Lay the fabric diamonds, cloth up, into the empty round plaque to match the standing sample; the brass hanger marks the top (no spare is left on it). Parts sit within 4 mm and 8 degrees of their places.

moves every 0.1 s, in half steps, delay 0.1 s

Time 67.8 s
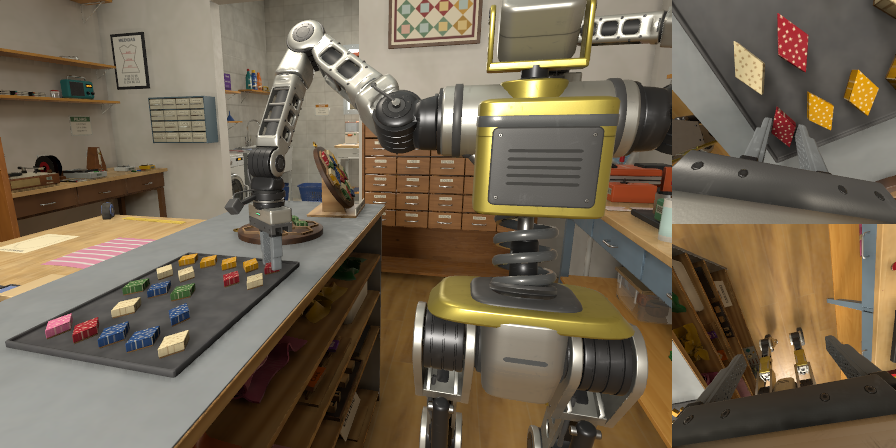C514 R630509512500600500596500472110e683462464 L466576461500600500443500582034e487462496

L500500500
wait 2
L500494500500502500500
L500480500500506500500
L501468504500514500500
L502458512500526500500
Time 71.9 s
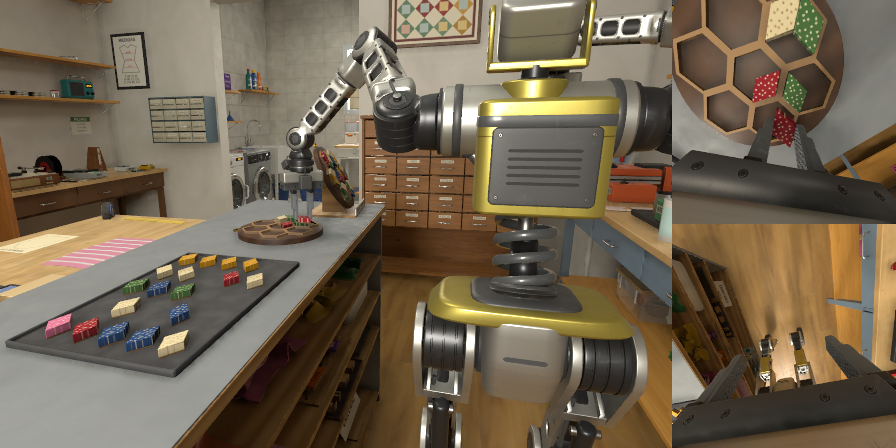C514 R630509512500600500596500472110e683462464 L476568535499600500593501537029e524462513

L499520498
L500522500
L500518500
L499514498
L500510500
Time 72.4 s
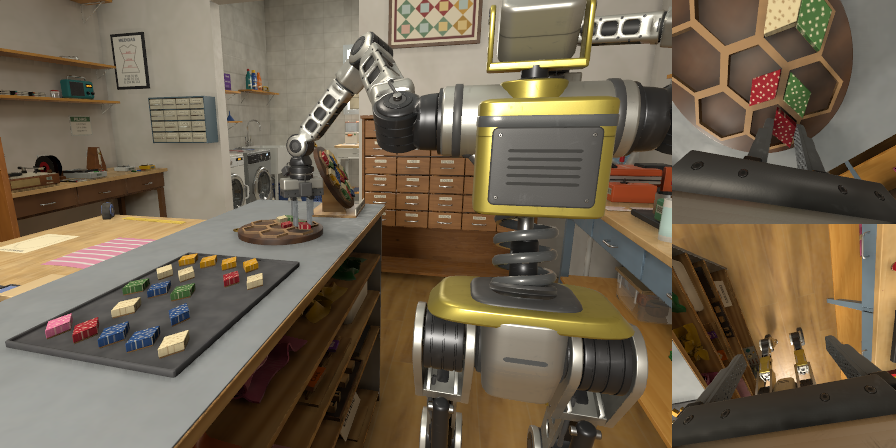C514 R630509512500600500596500472110e683462464 L476572534499600500593501537029e522465515

L501506502500500500510
L501502502500500500507
hold
hold
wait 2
L498482497500500500505
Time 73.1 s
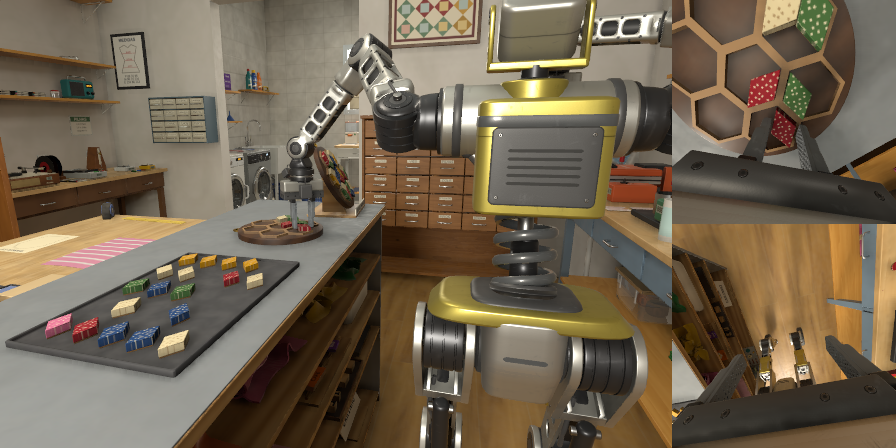C514 R630509512500600500596500472110e683462464 L476573534500600500593500537036e521465515

L493466488
L484464467500502500500
L472474443500506500500
L460482424
L454486414499504498500
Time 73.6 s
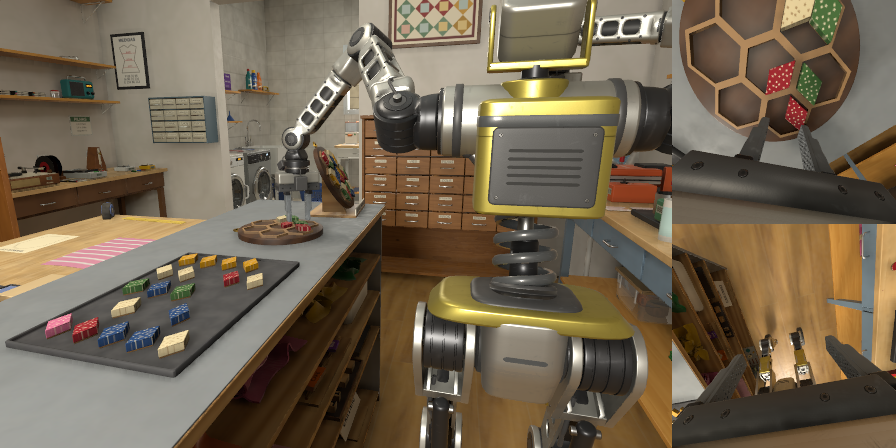C514 R630509512500600500596500472110e683462464 L472566526499600500594500534041e517457509

L453490409499506498500
L453492409500506500500
L452494408500506500500
L452496408
L453496409498504501500
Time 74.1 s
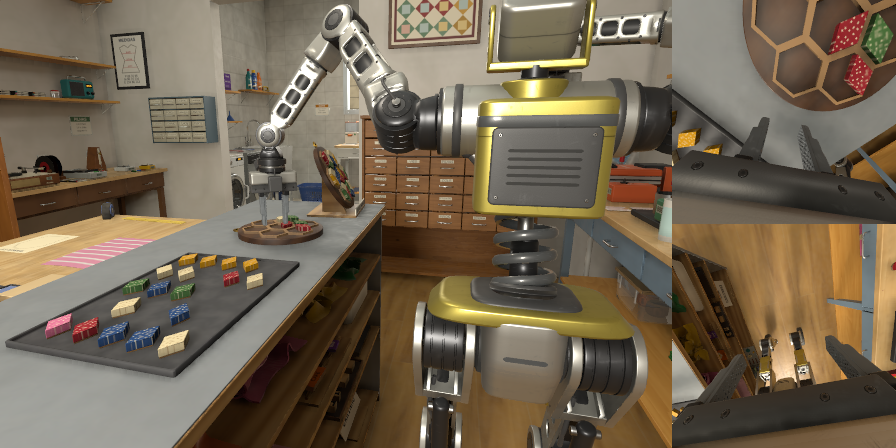C514 R630509512500600500596500472110e683462464 L459564501500600501595500530041e502452497

L453494409498506501500
L452496410500506500500
L453502412500504500500e453508463
L459508420498504501500e462518484
L465512433498506501500e468526498
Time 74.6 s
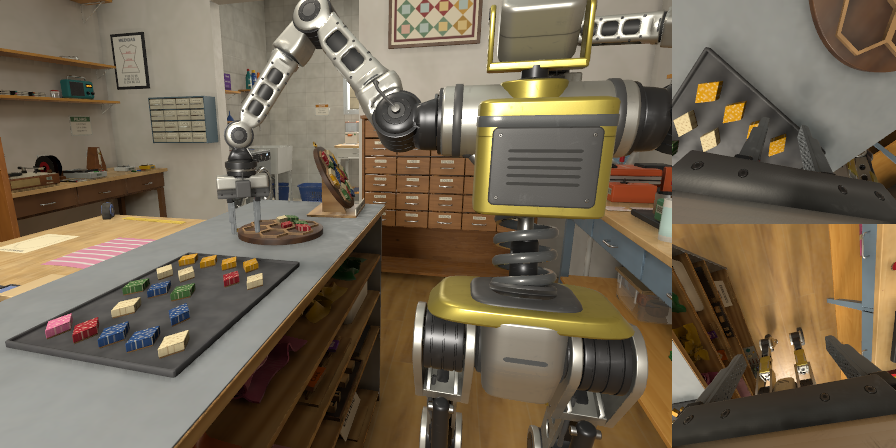C514 R630509512500600500596500472110e683462464 L446563477500600501597500526041e489453487

L474520454500506500500e470530504
L485526471500504500500e475528507
L493522488
L498514497498502501500
L500508500
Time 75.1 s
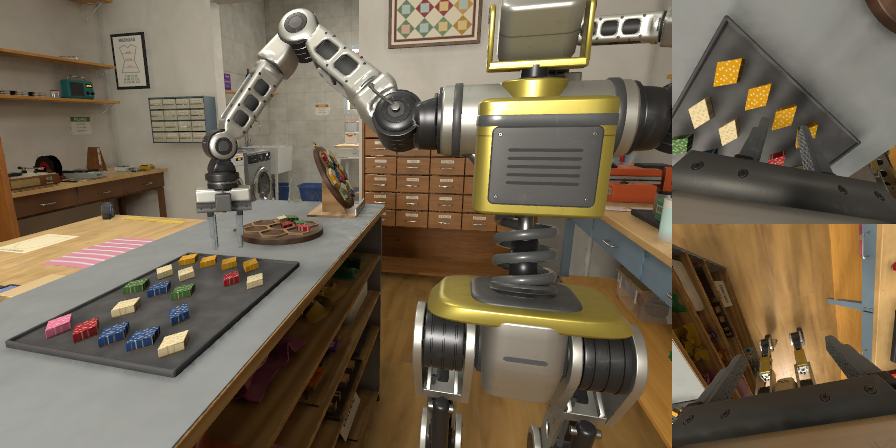C514 R630509512500600500596500472110e683461464 L441569468500600500598500522041e483458488

hold
hold
hold
hold
L501514502
L501530502
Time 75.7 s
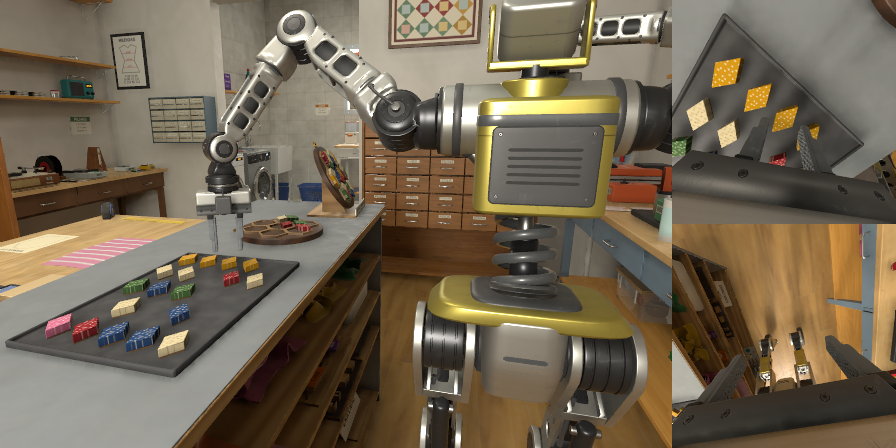C514 R630509512500600500596500472110e683461464 L441570469500600500598500522041e482459488

L500534503500498500500
L498528501500498500493
L500516500
L500508500
hold
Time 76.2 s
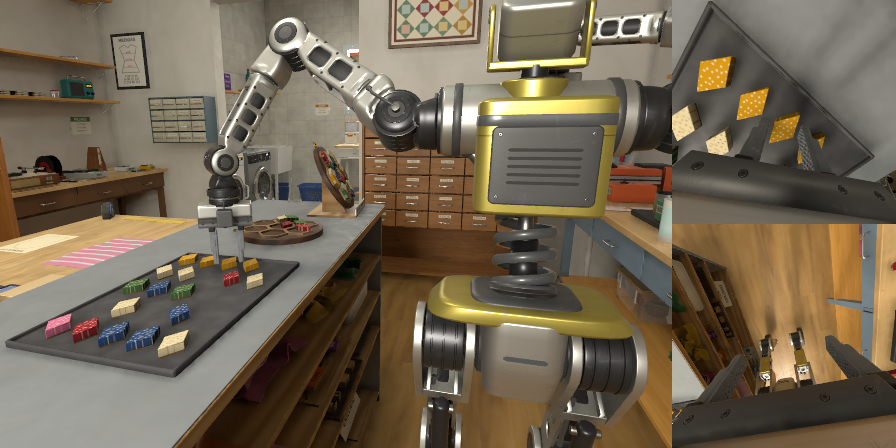C514 R630509512500600500596500472110e683461464 L441576469500600500597500522041e479462487

hold
L500500500500500500486
hold
L500496500
L500478500500496500500
